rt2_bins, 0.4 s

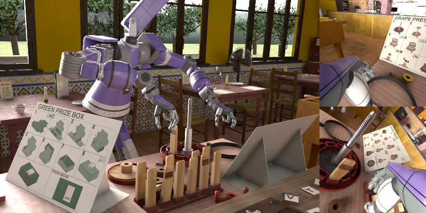R 452 -222 228, 11 -17 -98, 78 62 -3, 30, tips 14 24 124, 24 69 126, 6 69 125, -10 40 66. L 502 299 134, 29 -50 -82, -87 -50 0, 68, tips 15 -5 125, 24 -88 125, 6 -88 125, -10 -41 65. Base. Camera 1192 -1328 616, -56 80 -22, 82 58 3

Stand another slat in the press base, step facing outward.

0 167 81 121 118 121 46 176 128 128 128 128 128 128 128 128 128 128 128 128 128 128 128 128 128 128 73 128 128 128 128 128 128 128 128 128 128 128 128 128 128 128
